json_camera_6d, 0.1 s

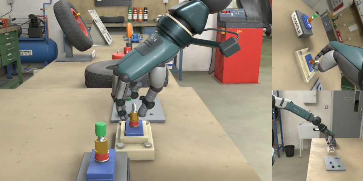R -5 37 537, -13 86 50, -90 11 -42, 8, tips 15 30 124, 15 63 126, 7 43 70. Camera 240, -1 -96 -26
{"arm": {"position": [-0.005, 0.037, 0.537], "rotation": [0.419, 0.504, -0.756, -0.899, 0.110, -0.425], "gripper": 0.008, "thumb": [0.015, 0.030, 0.124], "index": [0.015, 0.063, 0.126], "middle": [0.007, 0.043, 0.070]}}

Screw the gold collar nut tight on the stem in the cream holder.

{"arm": {"position": [-0.004, 0.037, 0.535], "rotation": [0.542, 0.624, -0.563, -0.794, 0.163, -0.585], "gripper": 0.008, "thumb": [0.014, 0.029, 0.124], "index": [0.015, 0.063, 0.126], "middle": [0.007, 0.043, 0.072]}}
